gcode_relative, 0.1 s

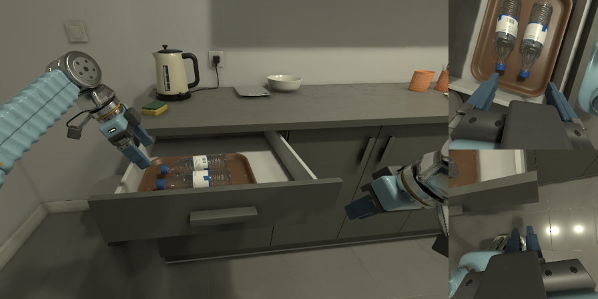R 336 -317 106, 48 15 -87, 9 -99 -12, 14. L 553 142 153, 15 -41 -90, -99 -11 -12, 89. Camera 62 -10 422, 87 -10 -49, -11 -99 0

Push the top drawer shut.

T1 G91 G1 X11.4 Y12.6 Z-10.6 A0.8 B-3.0 C0.4 S8.4
T2 G91 G1 X-9.0 Y0.6 Z13.9 A0.0 B-0.2 C0.0 S92.6
